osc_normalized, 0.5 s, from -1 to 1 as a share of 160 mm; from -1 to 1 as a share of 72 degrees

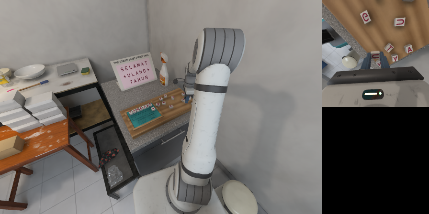R 515 -214 95, 0 0 -100, 96 -29 0, 25. Base. Head -17 46. Camera 0 126 637, 66 -20 -72, -29 -96 0

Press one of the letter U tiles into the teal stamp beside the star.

[0.043, 0.722, 0.052, -0.001, -0.006, 0.203, 1.00, 0.000, 0.000, 0.000, 0.000, 0.000]
